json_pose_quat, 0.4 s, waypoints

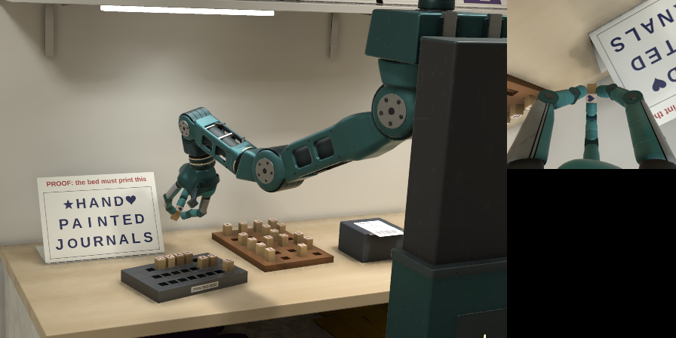R 695 197 101, 59 16 -79, 63 53 57, 17, tips 0 -17 152, 15 9 152, -14 8 152. Base. Camera -1148 891 649, 88 -42 -22, -42 -90 5
{"arm": {"position": [0.695, 0.197, 0.101], "rotation": [0.239, 0.433, 0.842, 0.216], "gripper": 0.017, "thumb": [0.000, -0.017, 0.152], "index": [0.015, 0.009, 0.152], "middle": [-0.014, 0.008, 0.152]}, "base": [0.000, 0.000, 0.000]}

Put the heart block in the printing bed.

{"arm": {"position": [0.655, 0.195, 0.102], "rotation": [0.201, 0.097, 0.974, 0.048], "gripper": 0.002, "thumb": [0.000, -0.010, 0.149], "index": [0.008, 0.003, 0.149], "middle": [-0.007, 0.004, 0.148]}}
